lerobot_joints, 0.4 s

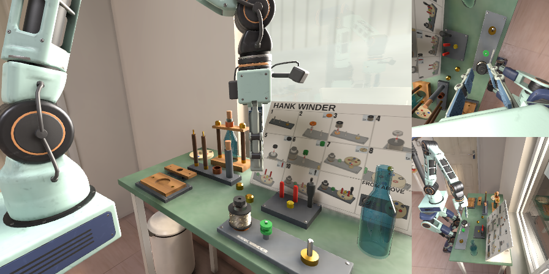R joints 3 16 -44 113 14 55 12, 346 -272 976, 1 0 -100, -91 -42 -1, 40. Torso joints 311. Base. Camera -71 -485 1157, 73 62 -27, 63 -77 -8
{"j1.pos": 2.6, "j2.pos": 15.8, "j3.pos": -44.0, "j4.pos": 113.3, "j5.pos": 13.7, "j6.pos": 55.3, "j7.pos": 12.1, "grip.pos": 29, "t1.pos": 310.9, "forward.pos": 0.0, "left.pos": 0.0, "turn_left.pos": 0.0}

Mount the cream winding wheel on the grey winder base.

{"j1.pos": -7.5, "j2.pos": 12.4, "j3.pos": -40.4, "j4.pos": 110.2, "j5.pos": 9.8, "j6.pos": 60.0, "j7.pos": 23.1, "grip.pos": 29, "t1.pos": 310.9, "forward.pos": 0.0, "left.pos": 0.0, "turn_left.pos": 0.0}
